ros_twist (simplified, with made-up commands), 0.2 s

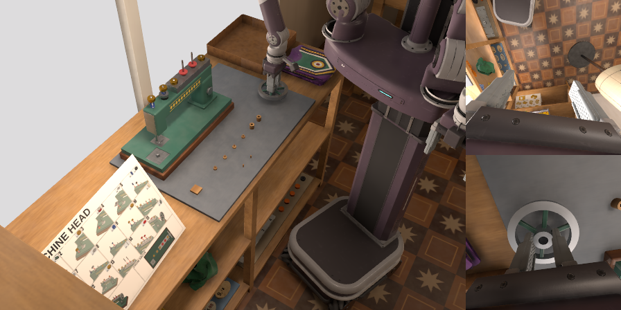R 127 -421 68, 2 0 -100, 94 35 2, 31. L 293 357 432, 0 0 -100, 0 100 0, 94. Base. Camera 1114 640 1230, -41 -55 -73, -80 60 -1

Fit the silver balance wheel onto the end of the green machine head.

right_twist: {linear: {x: 0.050, y: -0.047, z: 0.083}, angular: {x: 0.15, y: -0.45, z: 0.00}}
right_gripper: {position: 0.020}
left_twist: {linear: {x: 0.001, y: 0.003, z: -0.001}, angular: {x: 0.00, y: 0.00, z: 0.00}}
left_gripper: {position: 0.094}
cmd_vel: {linear: {x: 0.000, y: 0.000}, angular: {z: 0.00}}
